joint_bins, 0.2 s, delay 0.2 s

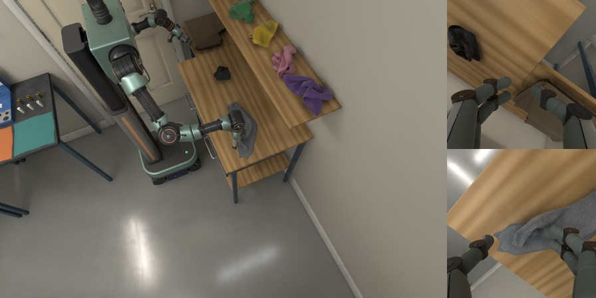R joints 8 45 83 48 -90 -56, 455 -499 892, 4 6 -100, 63 77 7, 80, tips 0 -49 146, 12 48 147, -12 48 147. L joints -18 29 132 27 -79 -40, 420 272 952, 48 -13 -87, -41 84 -35, 28, tips 0 23 145, 12 -22 146, -12 -22 146. Torso joints 806. Base. Camera 211 -1122 2148, 11 43 -90, 93 -36 -6

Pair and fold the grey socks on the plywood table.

136 123 111 122 132 111 144 128 133 128 128 124 128 128 125 128 128 127 128 127 127 127 57 128 128 128 128 128 128 128 128 128 128 128 128 128
